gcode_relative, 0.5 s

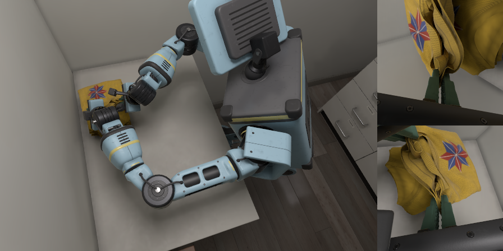R 610 79 141, 55 -20 -81, 34 -83 44, 7. L 718 158 140, 62 -37 -69, -26 74 -63, 6. Base. Camera 297 585 1053, 2 -45 -89, -98 -21 8

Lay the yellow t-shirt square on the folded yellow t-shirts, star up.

T1 G91 G1 X-0.9 Y1.5 Z-3.1 A0.0 B0.0 C0.0 S7.5
T2 G91 G1 X-1.3 Y1.7 Z-3.6 A0.0 B0.0 C0.0 S5.9
